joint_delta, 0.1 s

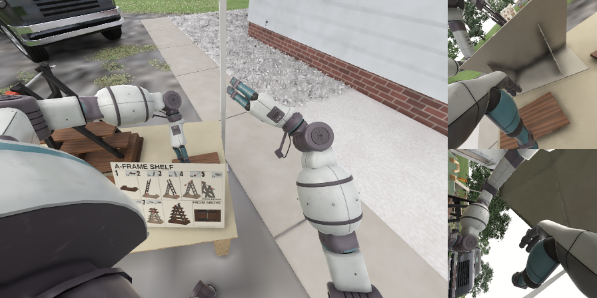R joints 47 8 -37 109 111 -39 -116, 588 256 1189, 48 88 -3, -64 38 66, 64, tips 21 16 153, 34 100 154, 9 100 154. L joints 45 76 -46 96 110 -84 -122, 474 491 837, 9 -6 -99, 63 77 1, 119, tips 21 14 152, 30 -130 154, 6 -130 154. Torso joints 508. Base. Head 34 50. Camera 160 43 1474, 53 35 -77, 55 -83 0

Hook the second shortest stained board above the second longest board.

R500500500500500500500501t500500500i500500500m500499500 L508482498495487468463500t500500499i500499500m500500500
